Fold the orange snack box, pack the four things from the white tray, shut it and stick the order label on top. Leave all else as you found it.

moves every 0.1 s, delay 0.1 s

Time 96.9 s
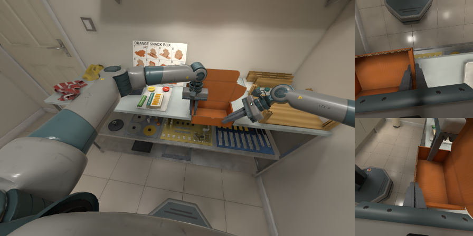C548 R563621355434574508513500599002e653554279 L524629376501600499401501512010e442558350 E510548

hold
hold
hold
L498505500500500500504
L499511500
L499518500
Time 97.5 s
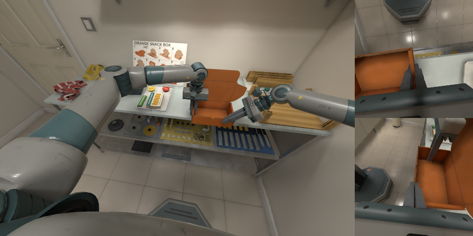C548 R563621355434574509513500599002e653554279 L524629376500600499401500513009e443557350 E510548

L500523500
L500524500
L499521499501499500504
L499513499
L499503498499499499510
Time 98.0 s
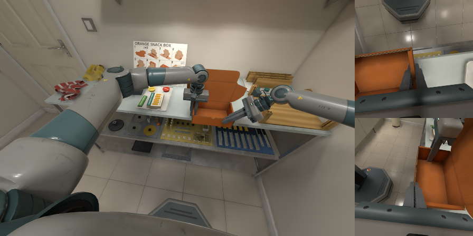C548 R563621356434574509513500599002e654554280 L525631377500600501401500514010e445559351 E510548

L499500498
L501495498
L501477498
L501455498
L499436499
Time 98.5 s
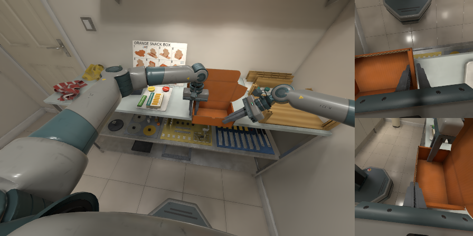C548 R563620355434574509513500599002e653554278 L524628376500600500401500513020e443558350 E510548

L500433500
L503450502501500506500
L507472503501500512493
L507496503501500512500
L505510501501500508496
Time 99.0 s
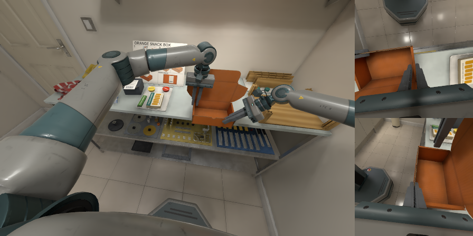C548 R564621355434574509513500599002e654554278 L526608377493600500401493513013e448545351 E510548

L500518500
L498520499501500501497
L498519500
L499517499
L499515499
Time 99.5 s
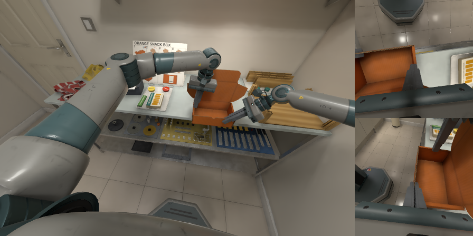C548 R563621355434574509514500599002e653554279 L527614378488599502402488512000e453547350 E510548

hold
hold
hold
L496493499
L492475500499500499517
L478468501499499498500
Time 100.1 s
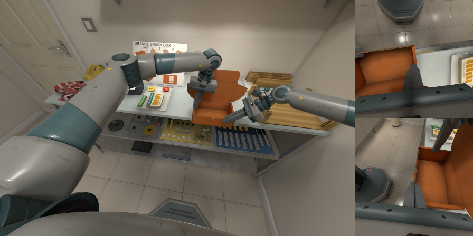C548 R563621355434574509514500599002e653554279 L527614378487599502402487512000e454547351 E510548

L460469504500499497520
L445482504500499497500
L435493506500498496520
R499498499 L431499508500498496500
R499497500 L429502508500498496519
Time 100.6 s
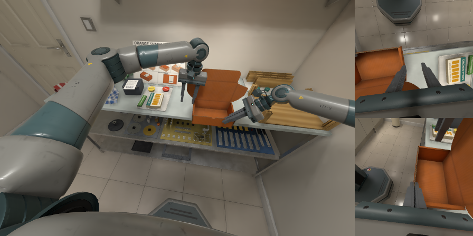C548 R563621355434574509513500599002e653554279 L512606379491600502401491511056e437542351 E510548

R500496506 L428503507500499497500
R501496513 L428503507500499497520
R501497519 L428503507500499497500
R502499521 L428503508500498496519
R502499521 L428503508500498496500
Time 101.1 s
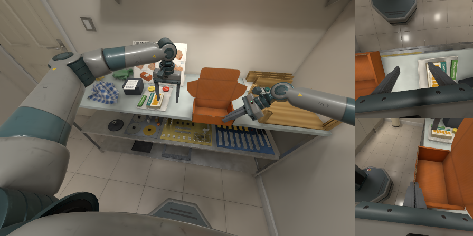C548 R564620358434575508513501599002e652554281 L484607382496600502401496510095e409545345 E510548

R502499520e490500515 L432502507500498497500e446503475
R501498514 L451501505500499498500
L472500502
hold
hold
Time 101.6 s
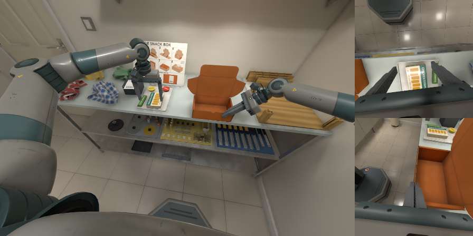C548 R565620365434575508513501599002e650553285 L461608385501600502400500508114e390546336 E510548

R501499500
hold
B503500501
B512500502
B525500505
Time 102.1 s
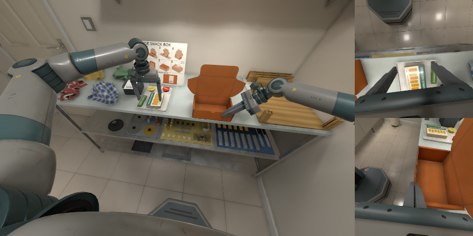C548 R565620365434575509513501599002e649553286 L460608385500600502400500508114e389546336 E510548

B535501507
B541501509
R499500500 B541501508
B536501508
B525501505
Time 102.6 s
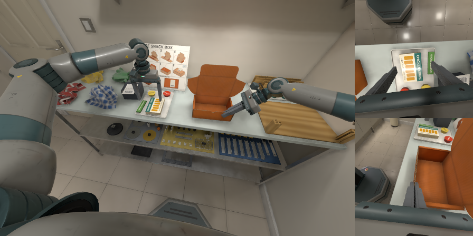C548 R565620365434574508513501599002e649553285 L460608385500600502400500507114e390546335 E510548

B512500503
hold
hold
hold
hold
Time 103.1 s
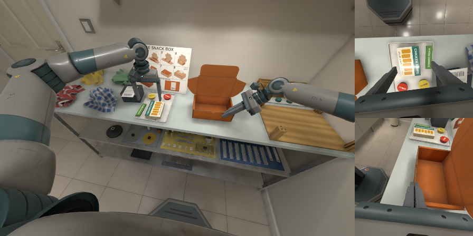C548 R565619365434575509513500599002e649553285 L460607385500600502400500508114e389546336 E510548

hold
hold
hold
hold
hold
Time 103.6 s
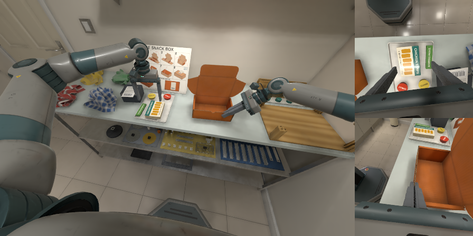C548 R565620365434575508513501599002e649553285 L460608385500600502400500508114e389546336 E510548

hold
R500501499 L510515501500502500500
R499503499 L520530503500504500500
R500503499 L520542502500504500500
L514544502501503500500
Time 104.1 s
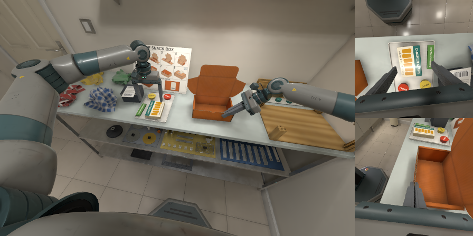C548 R565620365434575509513500599002e649554285 L463611386500600502400500509114e391548337 E510548

L506540500
L502533499
L500522499
hold
hold
